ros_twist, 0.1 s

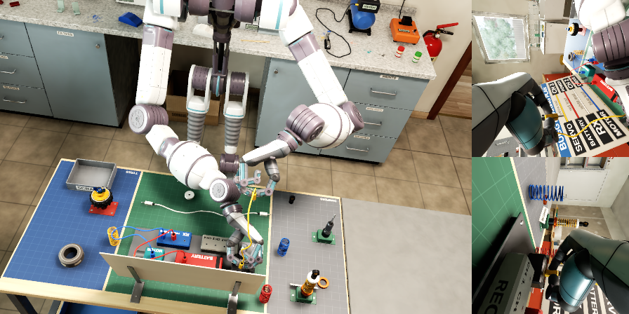R 841 186 66, 86 -15 -49, 25 96 13, 0, tips 20 44 132, 27 70 136, 9 55 79. L 770 184 351, 82 0 -57, 0 100 -1, 1, tips 25 -42 133, 27 -69 136, 9 -56 80. Base. Camera 1475 116 1293, -67 0 -74, -10 99 10

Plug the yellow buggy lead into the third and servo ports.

right_twist: {linear: {x: -0.010, y: -0.004, z: 0.030}, angular: {x: 0.00, y: 0.00, z: 0.00}}
right_gripper: {position: 0.000}
right_thumb: {thumb_x: -0.010, thumb_y: -0.040, thumb_z: 0.020}
right_index: {index_x: -0.010, index_y: 0.030, index_z: 0.020}
right_middle: {middle_x: 0.000, middle_y: 0.010, middle_z: -0.009}
left_twist: {linear: {x: 0.000, y: 0.000, z: 0.000}, angular: {x: 0.00, y: 0.00, z: 0.00}}
left_gripper: {position: 0.000}
left_thumb: {thumb_x: 0.000, thumb_y: 0.000, thumb_z: 0.000}
left_index: {index_x: 0.000, index_y: 0.000, index_z: 0.000}
left_middle: {middle_x: 0.000, middle_y: 0.000, middle_z: 0.000}
cmd_vel: {linear: {x: 0.000, y: 0.000}, angular: {z: 0.00}}
